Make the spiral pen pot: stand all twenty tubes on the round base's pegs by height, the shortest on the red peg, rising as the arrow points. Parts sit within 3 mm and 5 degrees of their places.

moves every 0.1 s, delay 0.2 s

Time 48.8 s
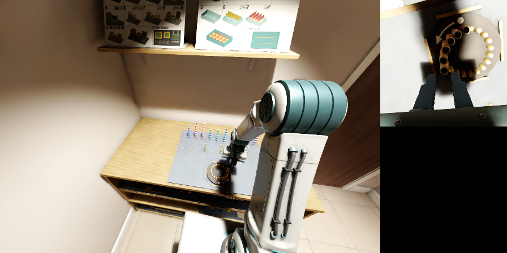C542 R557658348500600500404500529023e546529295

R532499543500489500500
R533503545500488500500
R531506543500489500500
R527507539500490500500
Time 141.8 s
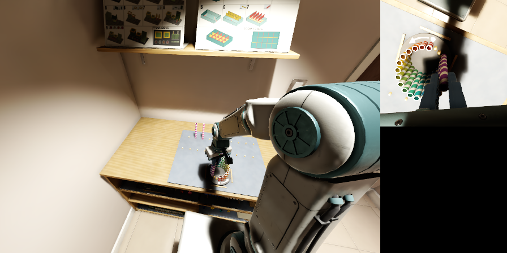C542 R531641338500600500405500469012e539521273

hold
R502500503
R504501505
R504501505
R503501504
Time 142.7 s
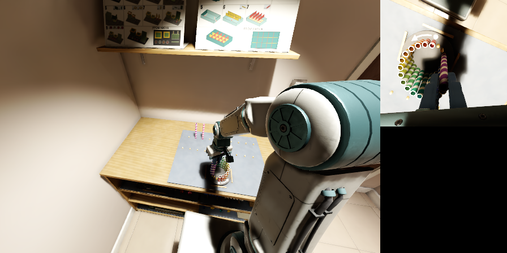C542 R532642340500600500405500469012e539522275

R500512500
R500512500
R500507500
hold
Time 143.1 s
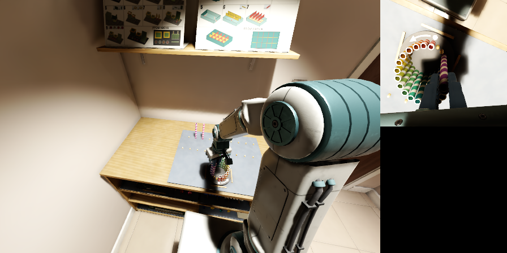C542 R532646340500600500405500468012e539523278

hold
R500501500500500500510
hold
hold
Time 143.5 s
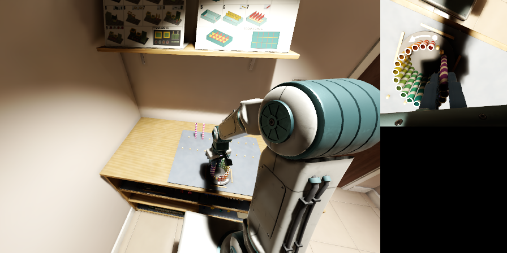C542 R532647340500600500405500468012e538523280

hold
hold
hold
R501490500
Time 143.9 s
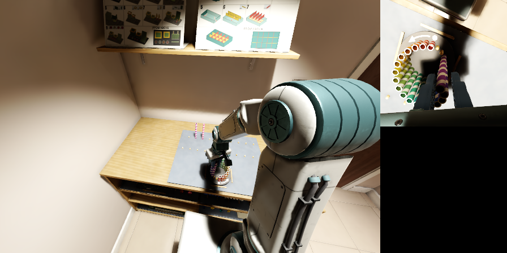C542 R532648340500600500405500469022e538523280

R500481501
R498478508
R495482517500498500506
R492489530500497500500
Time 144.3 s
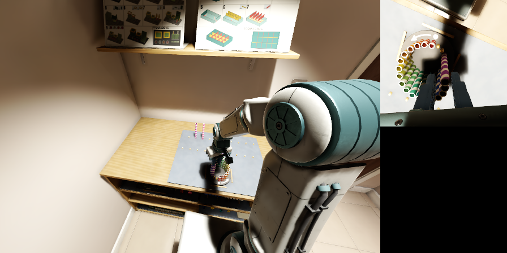C542 R532643340500600500405500468022e539522277

R490495538500496500500
R488499546500495500500
R486502551500494500500
R485504553500494500500e489520541
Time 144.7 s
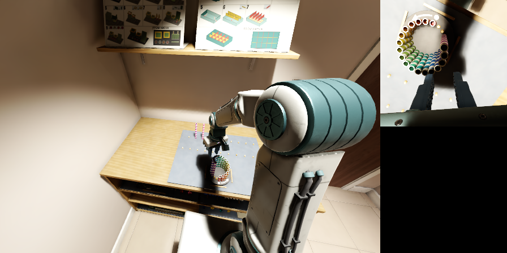C542 R529638353500600500407500464028e538524282

R485504554500495500500e488523541
R485504554500495500500
R486503555501494500500
R487502554501494500500
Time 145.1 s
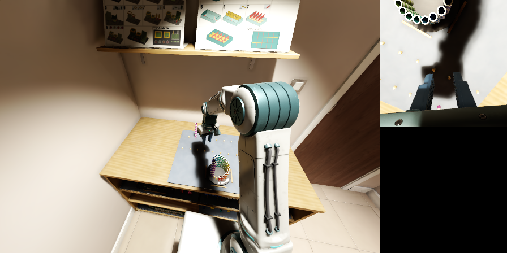C542 R522640376500600499410500456028e534532299

R487501553501495500500
R487501552501495501500
R487500550500494501500
R489500546500495500500
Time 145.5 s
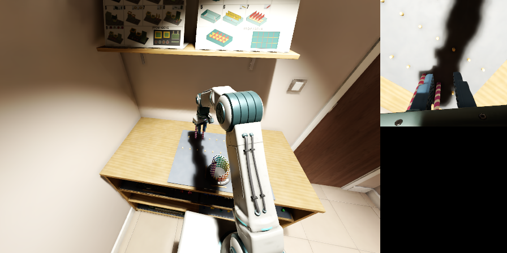C542 R516641398501600500414500449028e530545316

R490501541501496500500
R490502531501496500500
R492503521501497500500
R495503511
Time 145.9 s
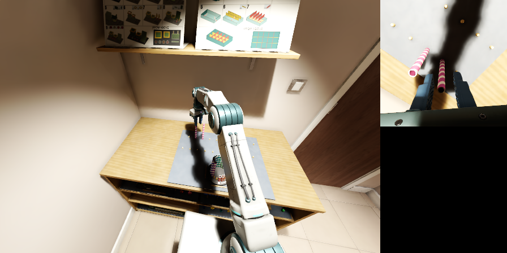C542 R511642416500600499418500443028e528562330

R499501504
hold
hold
R501507500
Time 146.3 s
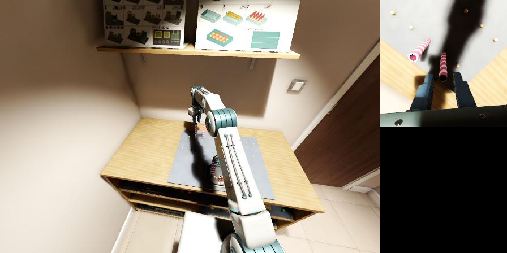C542 R509643420500600500419500441028e526570335

R501514500
R501517500
R500514500
R500508500
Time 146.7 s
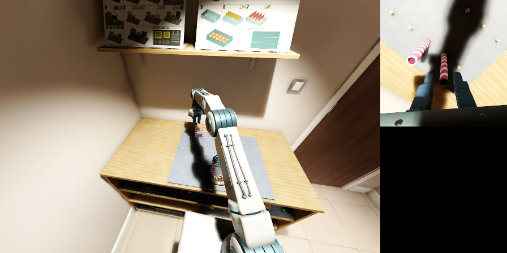C542 R510646420500600500419500441028e527571335

R500503500
hold
R500500500500500500482
hold
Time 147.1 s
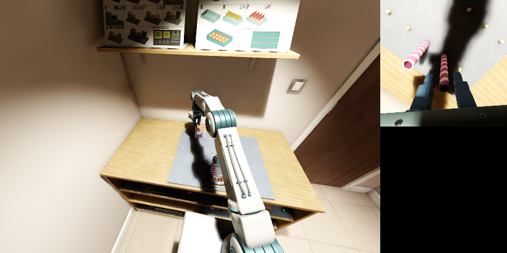C542 R510650420500600500419500441028e527572335

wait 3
R500499500500500500497
R500499500500500500497
R500500500500500500497
R500500500500500500497
R500499500500500500497
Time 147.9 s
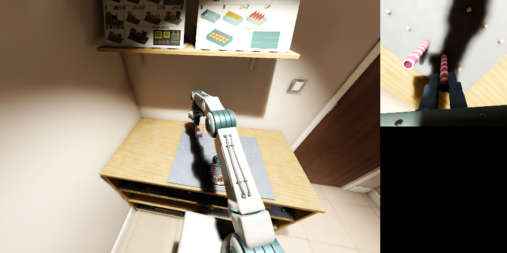C542 R510649420500600500419500441013e526572335

R500490500500500500497
R500482499500500500497
R501480492500500500497
R501484484500500500497
R502488473500500500497
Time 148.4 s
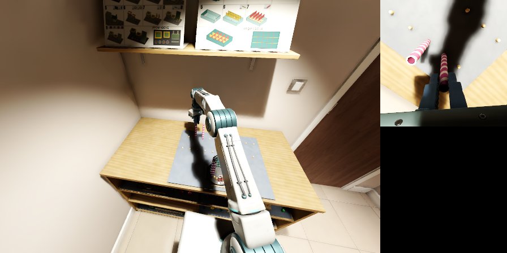C542 R510645420500600500419500441013e527571335

R503492464500500500497
R505495455500500500497
R506497450500500500497
R508499446500500500497
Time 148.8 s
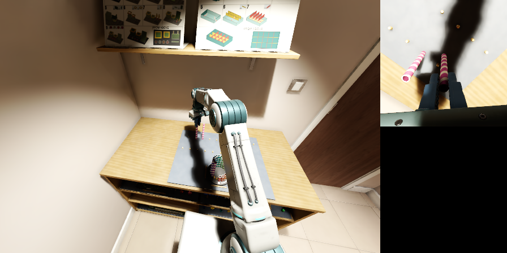C542 R511640408500600500419500441013e528557326

R509500444499500500497
R510501443499500500497
R510501444499499500497
R510501444499499500497
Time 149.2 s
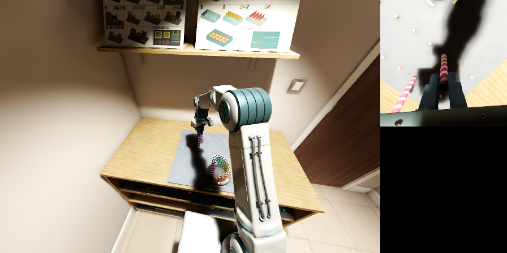C542 R514640385500600500419500441013e531540311

R510501443499500500497
R511500443500500500497
R511500444500500500497
R513499446499500500497
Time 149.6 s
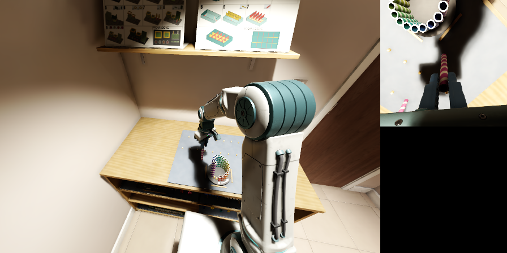C542 R519640362500600500419500441013e534529294

R515499449499500500497
R518499457499500500497
R521500468499500500497
R523500485499500500497
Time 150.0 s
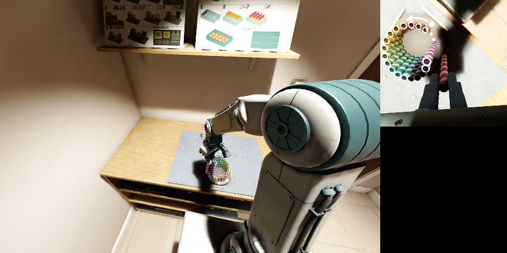C542 R525639340500600501419500441013e538522276

R522500498500500500497
R514500502500500499497
R505500501499500499497
R500500501499500500497
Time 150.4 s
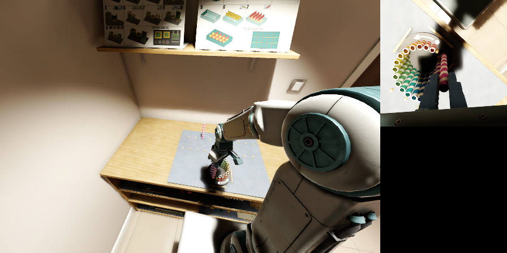C542 R534639334499600501419500441013e541520269

R500500501500500500497
R500500501500500500497
R501500503500500500497
R502500506500500500497
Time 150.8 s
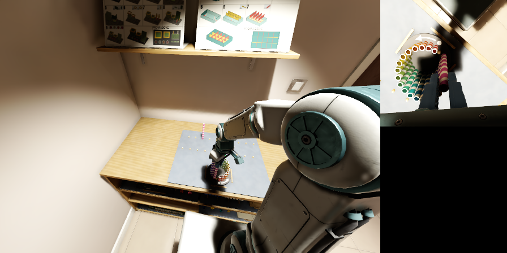C542 R534639334500600500419500441013e541520269

R503501506500500500497
R502502504500500500497
R501503502500500500497
R500504501500500500497
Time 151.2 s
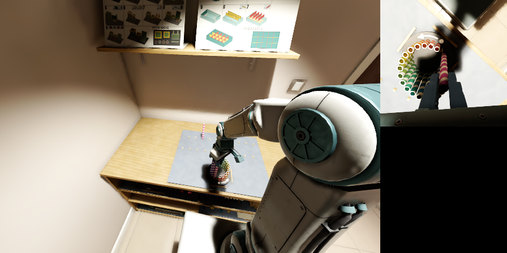C542 R535640336500600500419500441013e541521271

R500507500500500500497
R500510500501500500497
R500512500
R500511500
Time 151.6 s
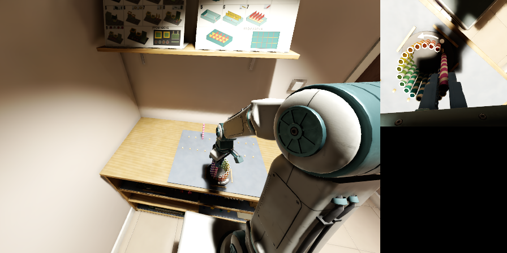C542 R535642337500600500419500441013e541521273

R500507500500500500506
hold
hold
R500500499499500500510
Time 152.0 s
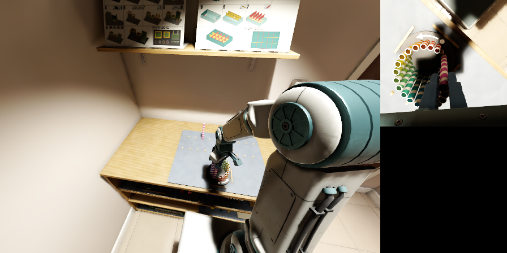C542 R535646337500600500419500441013e540522276

hold
hold
hold
hold
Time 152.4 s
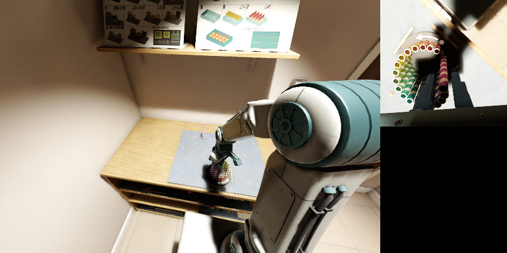C542 R535646337500600500419500441023e540522276

hold
R500491500
R500483501
R499480507
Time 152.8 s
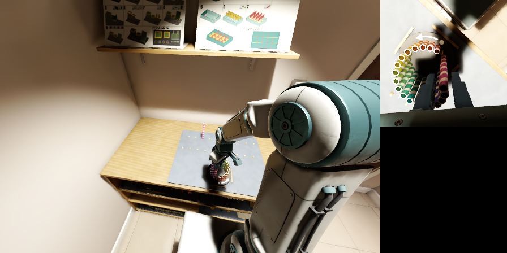C542 R535646336500600500419500441023e540522276

R499483514500498500506
R497488526500497500500
R496493534500496500500
R495497543500495500500
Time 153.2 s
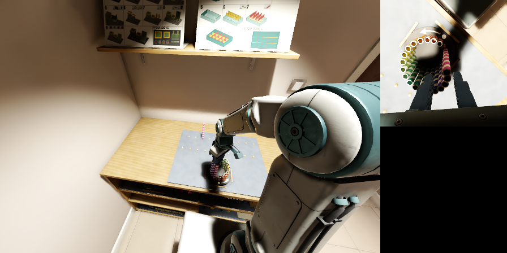C542 R534638341500600500420500439029e541521273

R495500549500494500500e493513537
R494501553500494500500
R493502556501494500500
R494502557501495500500
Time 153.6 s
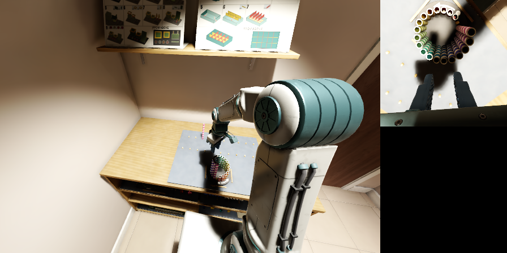C542 R532637359500600499425500434029e539525285

R494501556500495500500
R493501556500494500500
R492501556501494500500
R493502556501494500500
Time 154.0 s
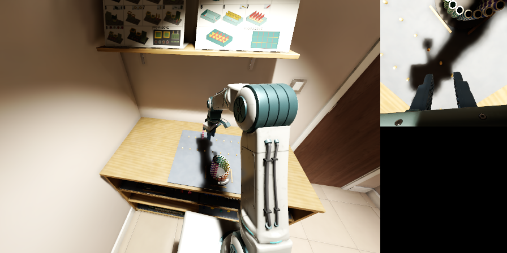C542 R529637383500600499431499428029e537534304

R493502554501495500500
R493503550501495500500
R493503544501495500500
R495505532501496500500
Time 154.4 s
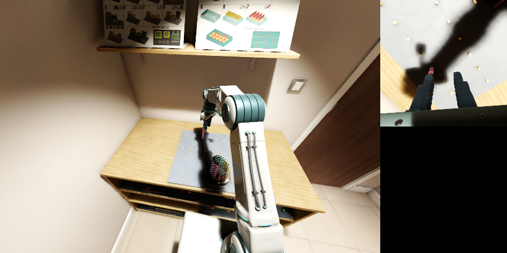C542 R526639406500600499437500422029e535549321

R496506522
R498504511501499500500
hold
R500499500
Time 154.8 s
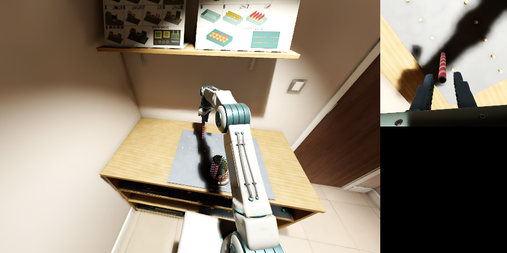C542 R523641418500600500441500419029e534563331

hold
R500501500
R500507500
R500514500
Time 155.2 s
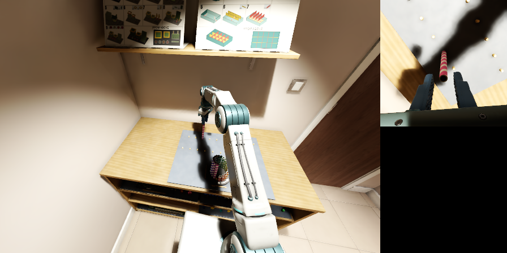C542 R523641418500600500441500419029e534564332

R501517500
R501515500
R500508500
R500502500
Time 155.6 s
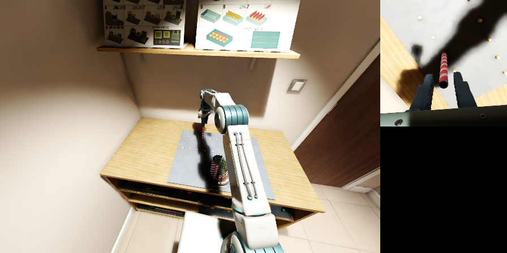C542 R524647418500600500441500419029e534565333

hold
R500499500500500500481
hold
R500500500
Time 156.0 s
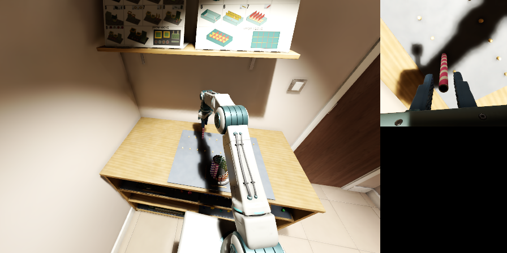C542 R524648418500600500441500419029e534566333

hold
hold
hold
R500490500
R500480498
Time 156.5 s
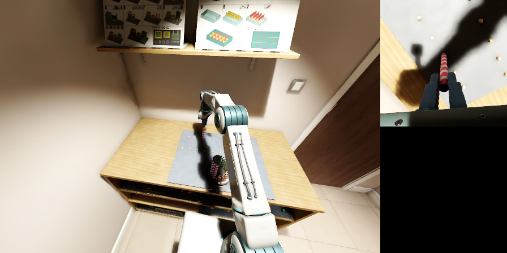C542 R524648419500600500441500419012e534566333

R499476487
R498479473
R497482460
R497486451
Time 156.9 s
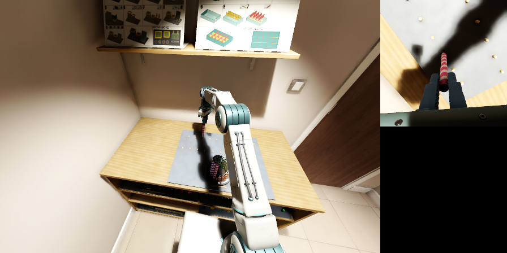C542 R523642416500600500441500419012e534562331

R496490445
R496493443
R497496443
R499498443
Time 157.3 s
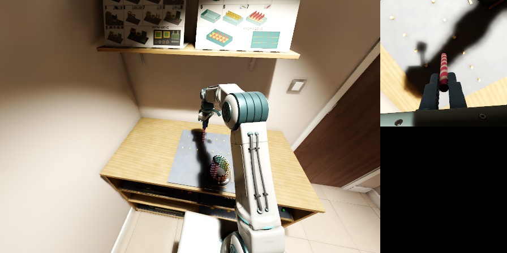C542 R522635398500600501441501419012e535544315

R500500443
R500501442
R502502443
R504503443
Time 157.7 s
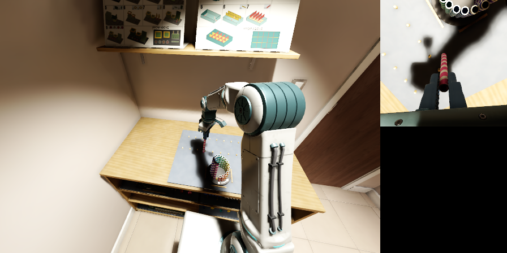C542 R522634374500600501441501419012e536531297

R507504445
R509504448
R512504454
R515505461
